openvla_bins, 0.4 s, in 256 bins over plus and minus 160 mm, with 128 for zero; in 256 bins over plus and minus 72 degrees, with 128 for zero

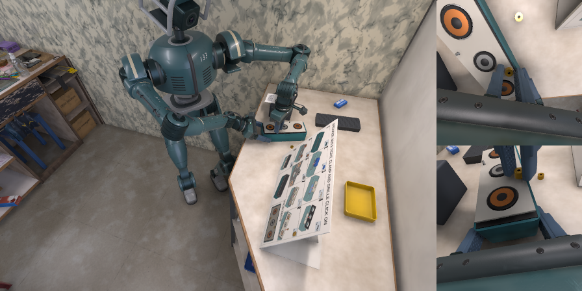R 233 -58 1132, 91 28 31, 0 74 -67, 80. L 273 -76 1070, 4 67 74, -66 58 -48, 19. Base. Camera 830, -6 -67 -74

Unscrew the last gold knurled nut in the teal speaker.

128 128 128 128 128 128 162 128 128 128 132 188 194 45 128 128 128
